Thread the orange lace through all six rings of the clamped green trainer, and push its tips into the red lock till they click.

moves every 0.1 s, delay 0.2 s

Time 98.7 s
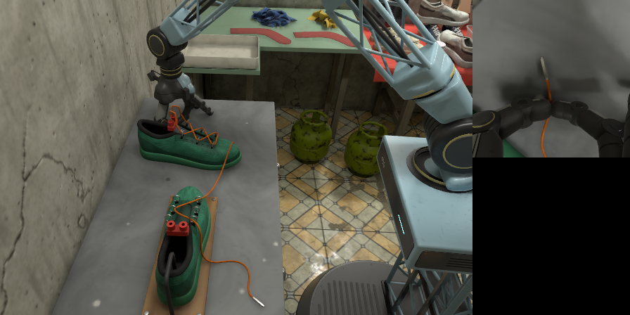C540 R460670493500600502568499574000t500489659i530612667m500507661r470613666e538533438

Ri500501500
Rt500501497i500503498m500496496r500501500
Rt500493498i500506495m500507498r500504497
Rt500487500i500509493m500514499r500511491
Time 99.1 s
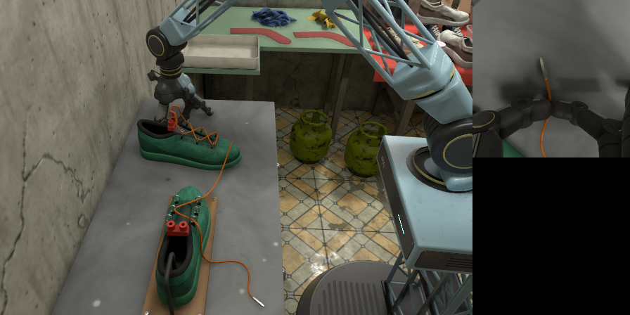C540 R460670493501600502568498574000t500489659i530612668m500507661r470612667e537533438

Rt500487502i500509493m500515501r500510491
Rt500491500i500509492m500510501r500511491
Rt500496500i500506494r500509492
R500500500i500505495r500505496
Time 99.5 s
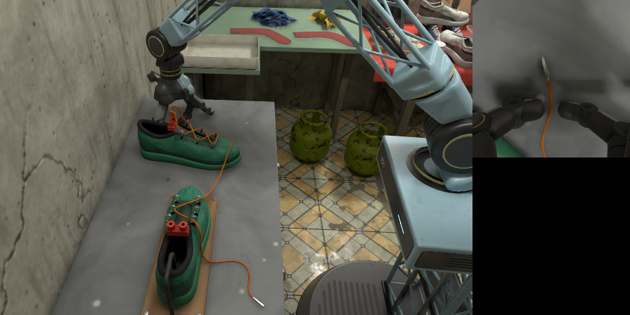C540 R460670492500600501568499574021t500477658i530620662m500521660r470619662e537534439

Rt500499500i500503497r500503497
hold
Ri500505496
hold
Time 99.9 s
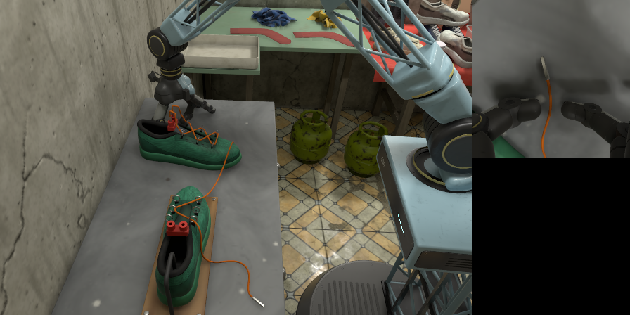C540 R460670492500600500568500573024t500475658i530618662m500523660r470624657e538534439

Ri500506495
Ri500505495
Ri500502498
Ri500501499
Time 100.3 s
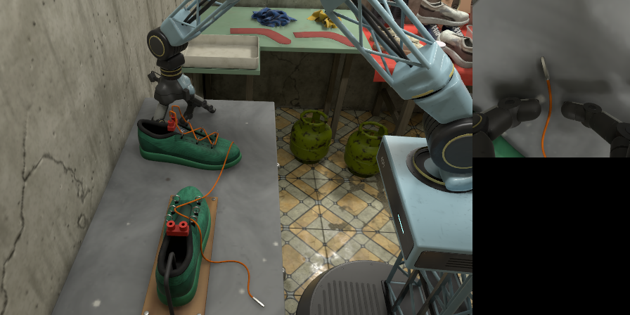C540 R460670492500600500568500573025t500475658i530624658m500523660r470625657e538534439

R499500501500499500500
R492498506500496500500
R484498511500492500500
R481500513500491500500
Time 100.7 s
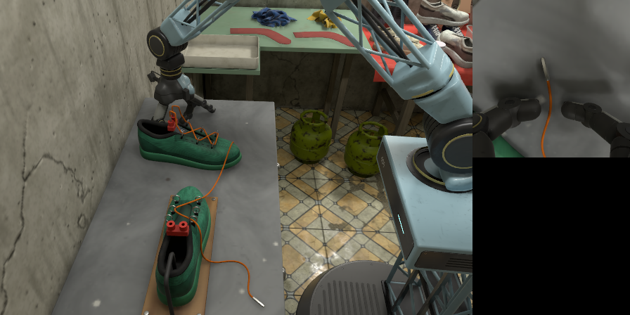C540 R459670493500600500566500575025t500475658i530625657m500523660r470625657e537534440

R482503512500493500500
R489504508
R496504503
R500503500500499501500
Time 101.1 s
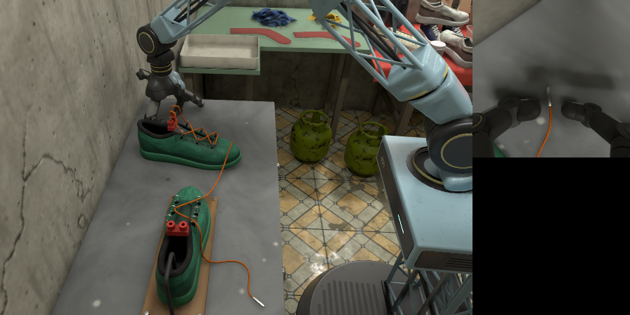C540 R452671498500600500558500581024t500475657i530625657m500522660r470625657e533540444

hold
R500503500500500500500
Rt500500501
Rt500501501m500499501
R500501499t500504501m500496501e501499503
R500500498
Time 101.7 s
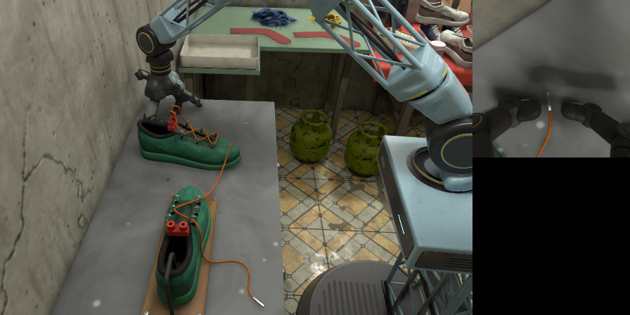C540 R452671498500600500557500582024t500476657i530625657m500522659r470625657e533540445

R501500499t500504500m500496500
Rt500504500m500495500
Rm500495500
Rt500503500m500495500
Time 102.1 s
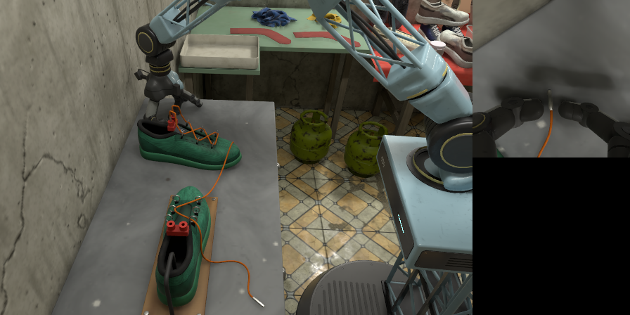C540 R451670498500600500557500582016t500479658i530625657m500518660r470625657e534539445

Rt500504500m500495500
Rm500495500
Rt500504500m500495500
Rt500504500m500495500
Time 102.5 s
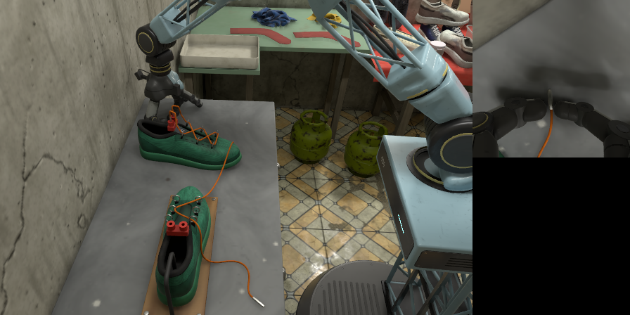C540 R452670498500600500558500582006t500483658i530625657m500512660r470625657e534539445

Rt500504500
Rt500504500
Rt500500499
Rt500501498i500497502m500496497r500497503
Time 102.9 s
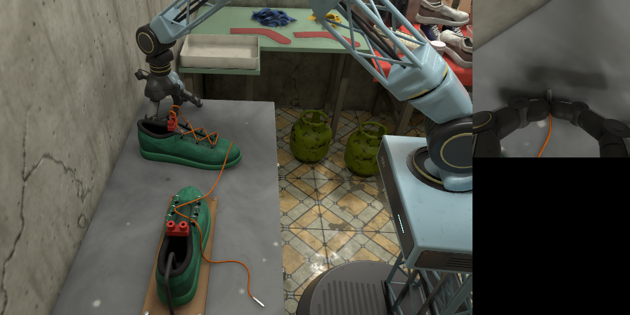C540 R452670498500600500558500582000t500487658i530625657m500508660r470625657e534539445

R500499500i500494505m500495497r500493506
R501488499t500503498i500493506m500495497r500493506
R502474499i500492506m500494497r500492506
R507460497500497500500i500492506r500492506
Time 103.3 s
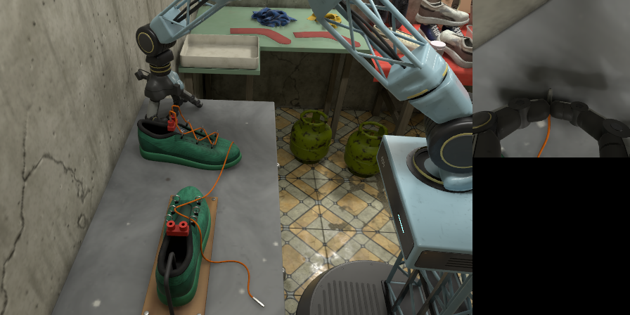C540 R452670498500600500558500582000t500486657i530621660m500507660r470621660e535538445

R513452495499494500500t500504498i500492506m500493496r500492506
R521447491498489501500i500492505r500492505
R528446488498484502500i500492505r500492505
R534449484498482502500i500492505r500492505
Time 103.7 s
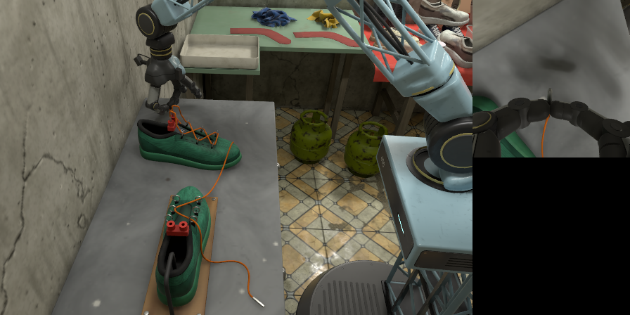C540 R456652496499600499552501585000t500486657i530611667m500507660r470611667e545527442

R537452480498483501500i500492505r500492505
R539455477498483500500i500492504r500493504
R540457475497483500500
R541458473497484500500
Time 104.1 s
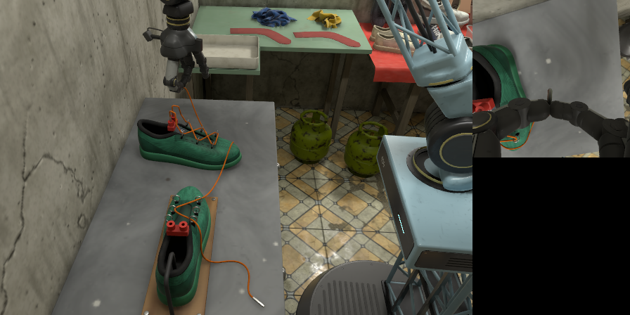C540 R471630488496600497528504596000t500486657i530602673m500507660r470602673e566510437

R540459471497485500500i500497501m500492496r500498501
R538459469497485499500
R536459468497485499500
R533458466497485499500
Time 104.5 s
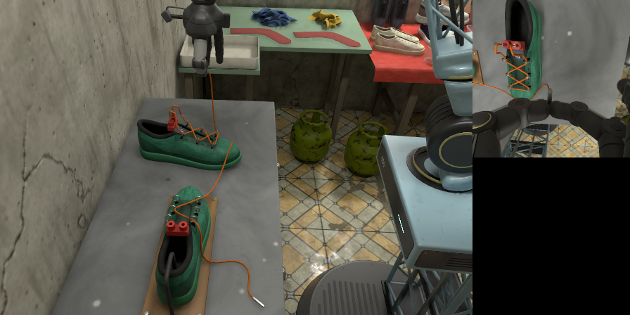C540 R488612476496600493505508600000t500486658i530596676m500507660r470598675e589500430

R531456464497486499500
R528455464498486499500
R525455463498486499500
R521454461497487499500
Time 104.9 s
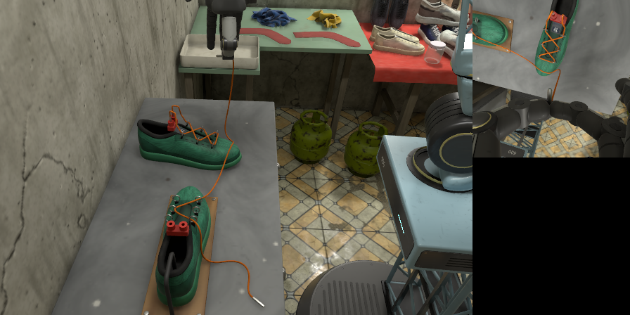C540 R503593461498599489483511598000t500486658i530595676m500507660r470598675e608494422

R517453460497487499500
R514454458497486498500
R512457456497485498500
R512471451496483498500
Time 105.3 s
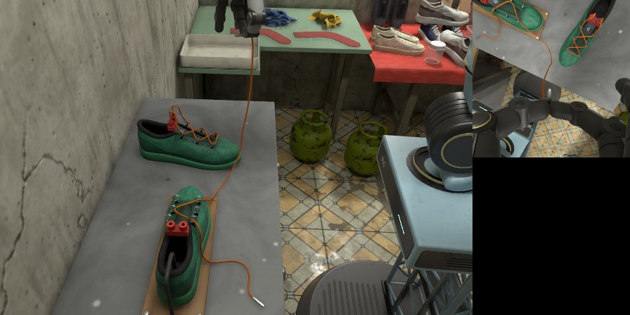C540 R512573444500599486464513592000t500486658i530595676m500507660r470598675e622493417

R512490448496480498500
R510520456496480498500
R507545468497482498500
R505558478497485499500
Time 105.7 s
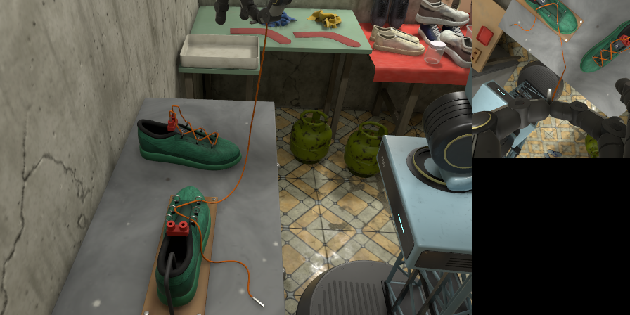C540 R517564423506598483441517579000t500486658i530595676m500507660r470598675e627493415

R504562485497487499500
R502563489498486499500
R496562491498486499500
R487560492498485499500
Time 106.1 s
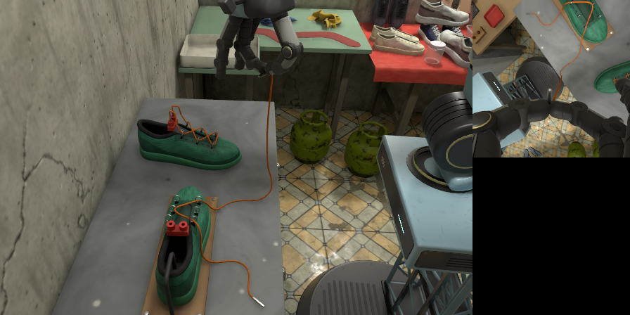C540 R520590414513597482425521562000t500486658i530595676m500507660r470598676e621493416

R477555493498484499500
R463542494498485499500
R453528494499487499500
R447518494499487499500
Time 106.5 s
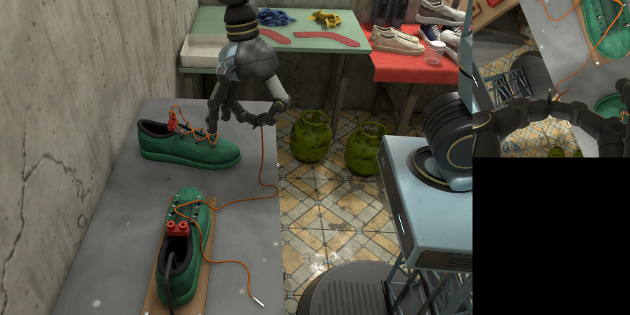C540 R513615411520596482413525542000t500486658i530595676m500507660r470598676e598496418

R443513494499488500500
R441511494499488500500
R442510494499488499500
R447517495499487499500
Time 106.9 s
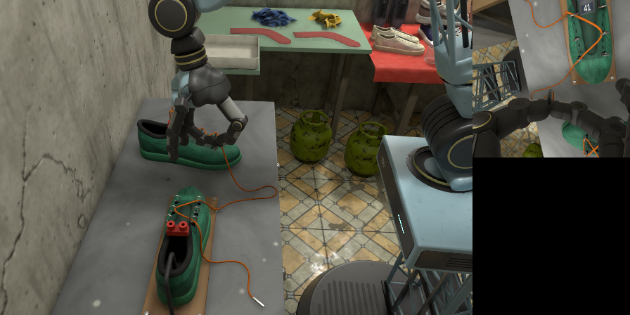C540 R489623408525596485407528524000t500486658i530595676m500507660r470598676e571506419

R458531496499486499500
R476541498500489500500
R498543500500495500500
R513539502
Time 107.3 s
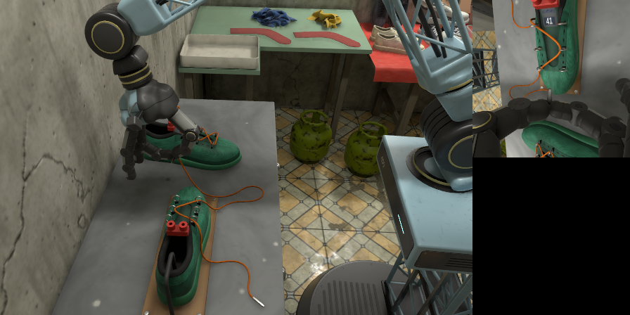C540 R469633406531595489405531504000t500486658i530595676m500507660r470598676e550519419

R515533503
R509523502
R504510500
hold
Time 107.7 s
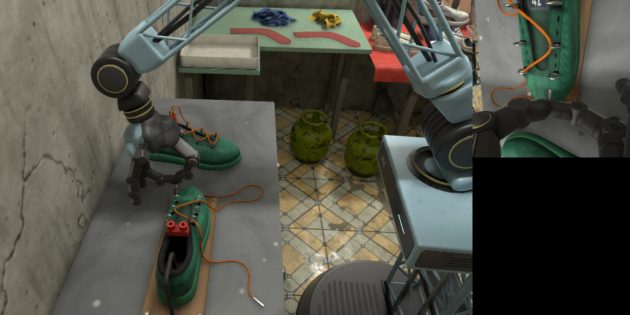C540 R472650407531595490405531502000t500486658i530595676m500507660r470598676e547521420

hold
hold
R499501498
R498502496501500500500
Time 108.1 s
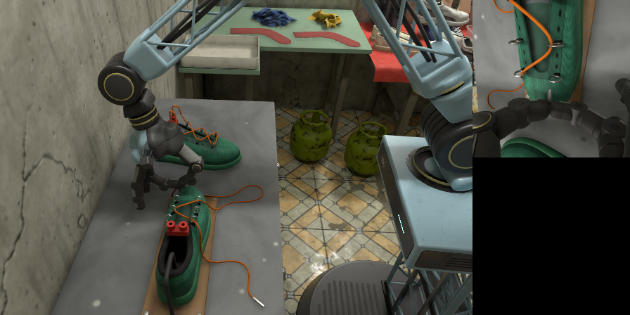C540 R473651407531595490405531502000t500486658i530595676m500507660r470598676e547521420

R498502494
R498502494501500500500
R499501495
R499500495
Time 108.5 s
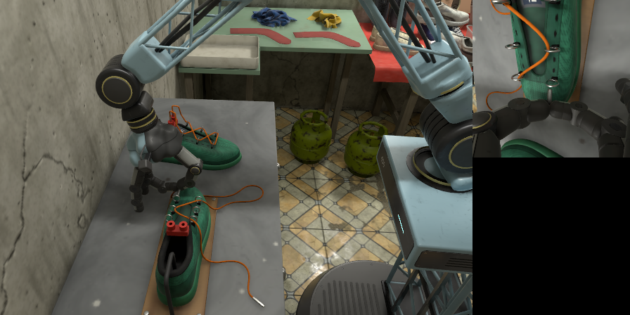C540 R472652405531595491405531502000t500486658i530595676m500507660r470598676e546522419

R500500494496500501500
R500501495492500501500
R500501497491500500500
R500501497490500500500
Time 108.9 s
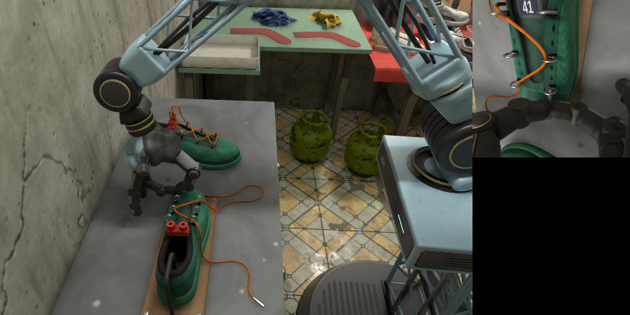C540 R472652402530595488405530501000t500486658i530595676m500507660r470598676e546522420

R500501495488500501500
R500501495488501501500
R500501497492501500500
hold
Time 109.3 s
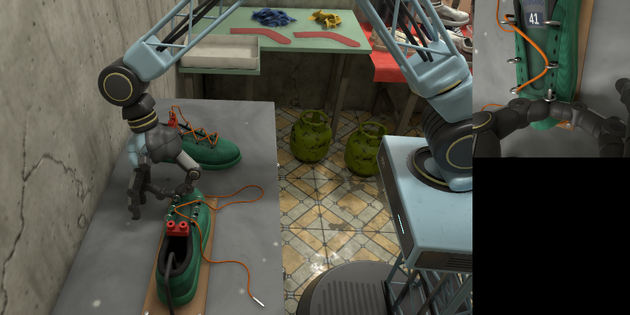C540 R472652400529592473404529496000t500486658i530595676m500507660r470598676e546523427

hold
hold
Rt500502499m500496497
Rt500499500m500499500
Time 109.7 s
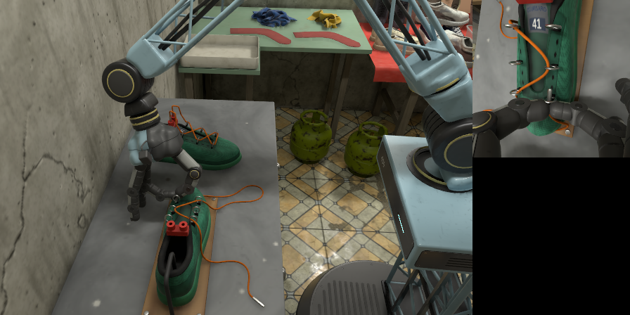C540 R472653400529590469404529495000t500486658i530595676m500507660r470598676e546524428

Rm500501500
Rt500499500
Rt500499500m500502500
Rt500498500m500502500
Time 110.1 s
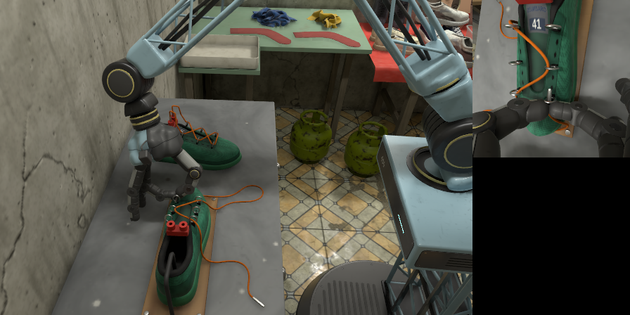C540 R472653400529590468404529495000t500485658i530595676m500507660r470598676e545524428

Rt500494500i500502499m500507500r500502499
Rt500492500i500515492m500512500r500514492
Rt500492500i500517491m500512500r500516490
Rt500494500i500516490m500505500r500515490
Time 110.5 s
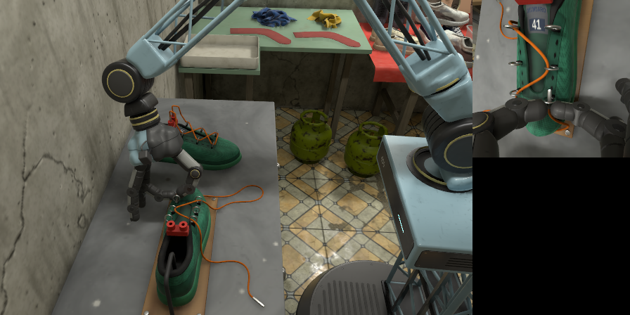C540 R472653399529590469405529495009t500481657i530599674m500513660r470601674e545524428

R501500501t500499500i500515489m500500501r500513490
R501501503t500503500i500513490m500498500r500511491
R501502505499500500500t500505501m500498500r500508493
R501502505498500500500r500505496
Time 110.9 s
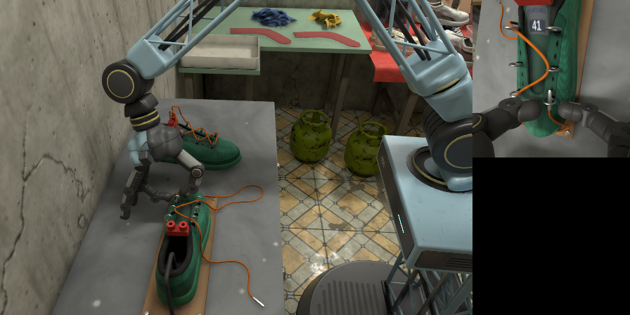C540 R472653400529590469404529495018t500477657i530620661m500518660r470619661e546524428

R502502505i500502498
R502502505499500500500t500501500
R501501504499500501500
hold
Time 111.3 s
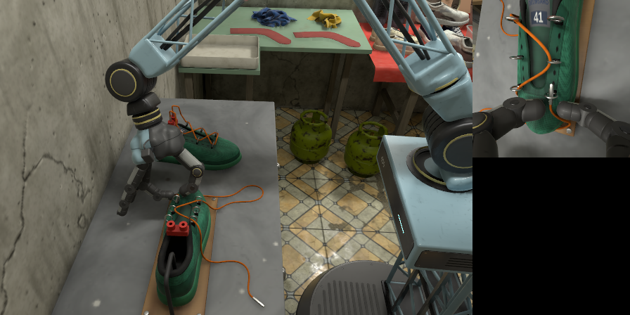C540 R473654402529590467404529495013t500481658i530624657m500517660r470625657e545524430

hold
R500500500
hold
R500500500t500503500m500496500
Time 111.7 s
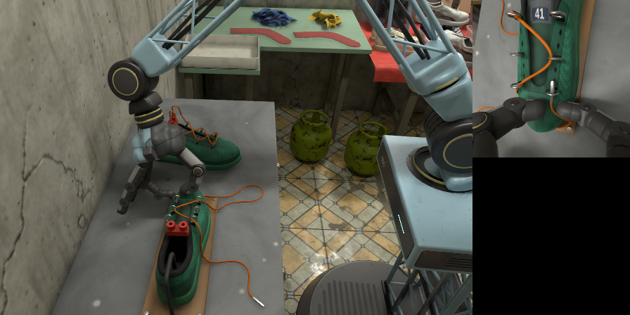C540 R473654402528590466404528495013t500481658i530624657m500517660r470625657e546524431

R499500499t500505500m500495500
R499500498m500495500
R500500499t500504500m500495500
Rt500504500m500495500
Rt500504500m500495500
